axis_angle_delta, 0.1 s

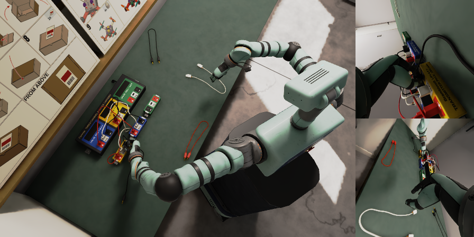R 425 37 144, 9 0 -100, 0 100 0, 10, tips 12 23 105, 13 56 106, 6 36 62. L 387 559 42, 67 43 -61, -57 82 -5, 0, tips 11 -30 104, 16 -49 106, 6 -37 53. Base. Camera -11 638 1333, 28 -26 -93, -53 -85 8

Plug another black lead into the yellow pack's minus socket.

right position: 0.1 0.1 0.0; rotation: -0.84 0.55 0.01 0.1; gripper: 1.1; thumb: -0.1 0.0 0.1; index: 0.0 0.0 0.0; middle: 0.0 0.0 0.0
left position: -0.1 0.3 -0.8; rotation: -0.14 0.89 0.44 0.6; gripper: 0.0; thumb: 0.3 -1.3 -0.4; index: 0.1 1.7 -0.7; middle: 0.0 0.0 0.0
base: 0.0 0.0 0.0
